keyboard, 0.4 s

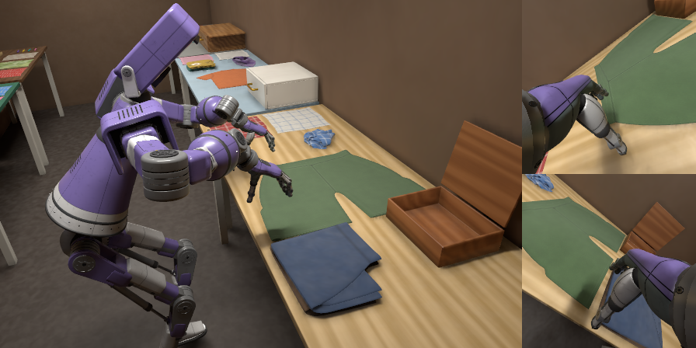R -14 655 1042, 0 100 0, 93 0 36, 96, tips 15 -12 123, 21 106 124, 4 106 125, -13 107 122. L -47 699 1429, 0 100 0, -93 0 -36, 96, tips 15 12 123, 21 -106 124, 4 -106 125, -13 -107 122. Base. Camera 820, -3 49 87, 100 5 0

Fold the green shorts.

B 110 -21 -1.2
